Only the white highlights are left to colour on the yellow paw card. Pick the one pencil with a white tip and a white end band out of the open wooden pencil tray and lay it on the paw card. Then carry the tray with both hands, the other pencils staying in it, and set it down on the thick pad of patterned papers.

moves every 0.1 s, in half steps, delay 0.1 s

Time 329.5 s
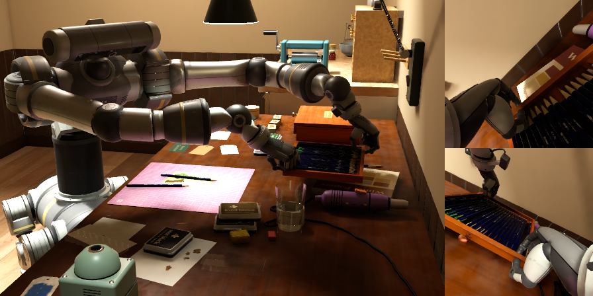C517 R542620573522594526594487469002t514526591i516544592m506537553r491536547l482536543e431584562 L600620606494600502403493525001t514472590i516454592m505463553r491465547l482464542e528572671

hold
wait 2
L500498500
hold
L498498500
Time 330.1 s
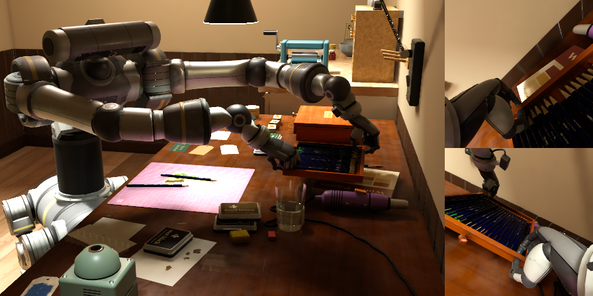C517 R542620573522594525594486469002t514526591i516544592m506537553r491536547l482536543e431584562 L600620606494600502403493525001t514472590i516454592m505463553r491465547l482464542e528572671

hold
hold
R500502502 L500502498t501485491i503513492r500499500
R500508502 L500508498
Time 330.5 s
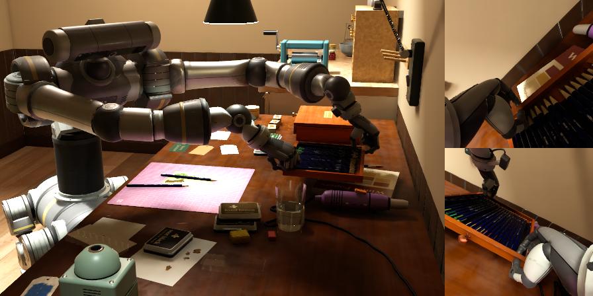C517 R542620573522594525594486469002t514526591i516544592m506537553r491536547l482536543e431584562 L600620606494600502403493525001t514472590i516454592m505463553r491465547l482464542e528572671

R500518500 L498518500
R500524500 L498524500
R500528500 L500528500
R500528500 L500528500
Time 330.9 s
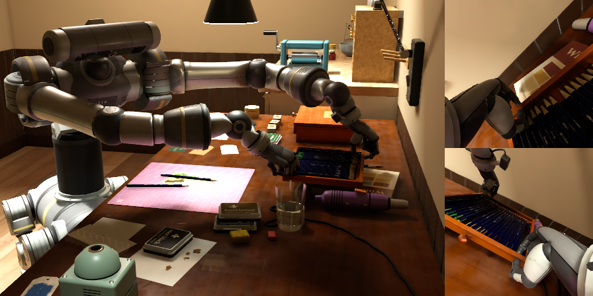C517 R542625573522594526594486469002t514526591i516544592m506537553r491536547l482536543e431586563 L600625606494600502403493525001t514472590i516454592m505463553r491464547l482464542e528573671

R500526500 L498524500
R500518500 L498518500
R500514500 L498514500
R500510502 L500510500
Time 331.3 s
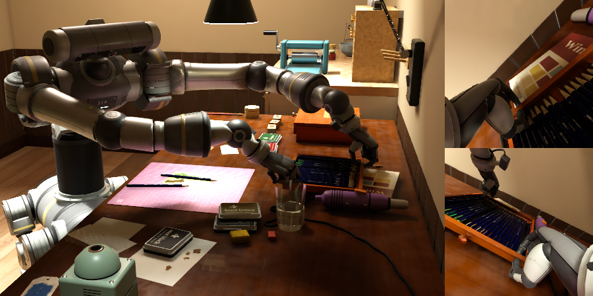C517 R542630573522594525594486469002t514526591i516544592m506537553r491536547l482536543e431589564 L600630606494600502403493525001t514472590i515454592m505463553r491464547l482464542e528575671

R500506502 L500506498
R500506500 L498504500
hold
hold
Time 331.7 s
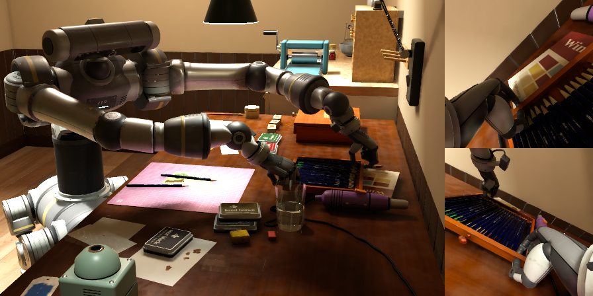C517 R542631573522594525594486469002t514526591i516544591m506537553r491536547l482536543e432590565 L600631606494600502403494525001t514472590i515454592m505463553r491464547l482464542e528575671

R500506500t501512494i502491495
Rt501504498i501497498
Rt500499500i500501500
hold
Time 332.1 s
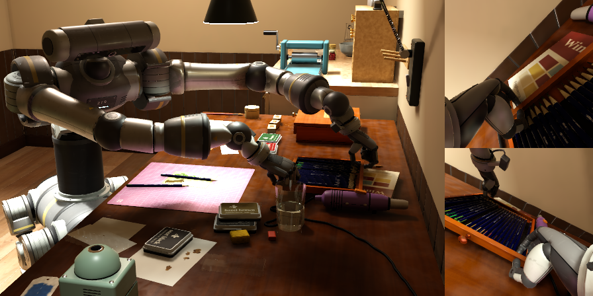C517 R542631573522594526594486469002t514526591i516545591m506537553r491536547l482536543e432590564 L600631606494600502403494525001t514472590i515454592m505463553r491464547l482464542e528575671

Rt500498500
Ri500501501
R500504500t500496500i499504501
Rt499495500i498510501m500499503r500500501l500499502
Rt500497500i498512501m500500505r500499503l500499503
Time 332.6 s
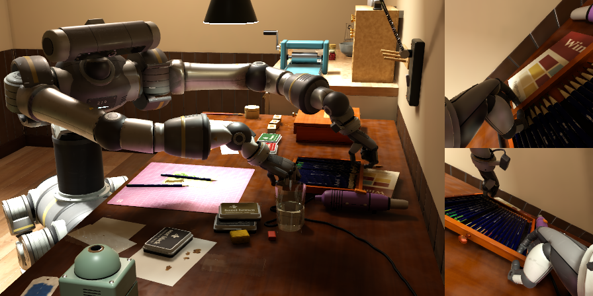C517 R542632573522594526594486469006t514522591i516546590m506537553r491536547l482535543e432590564 L600631606494600502403494525001t514472590i516454592m505463553r491464547l482464542e528575671

Rt500501500i498512501m500500505r500497504l501498505
Rt501503500i499508501m500500505r500499505l500499503
R500498498t501503500i499505501m500500505
R500492498t500502500m500499504r500501503l500500501 L500504500
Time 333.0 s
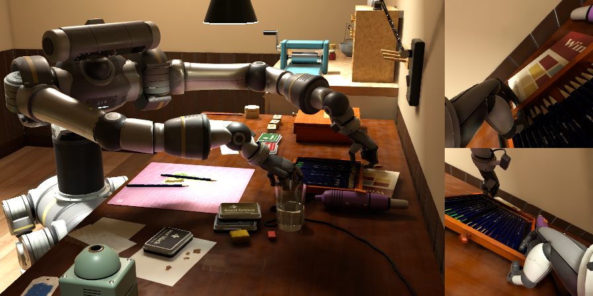C517 R542632573522594525594486469012t514522591i514558591m506537559r491534552l482534547e432590564 L600631606494600502403494525001t514472590i516454592m505463553r491464547l482464542e528575671

R495480493i500499501m499500503r500500502l500500501 L504504499
R486472486i501495500m500500501r500500502e486480474 L508504501
R472468476l500500501 L516504501
R458466466r500500501 L527502504
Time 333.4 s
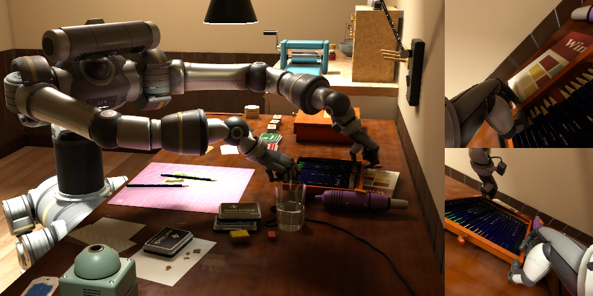C517 R539627571522594525594486469010t514524591i514557592m505536563r491534555l481534548e430588561 L601631606494600502403494525001t514472590i516454592m505463553r491464547l482464542e528575670

R448466456l501500501 L533502503
R444468452 L535502502
R441466451e442474443 L535502502
R441466451e443468448 L535502502
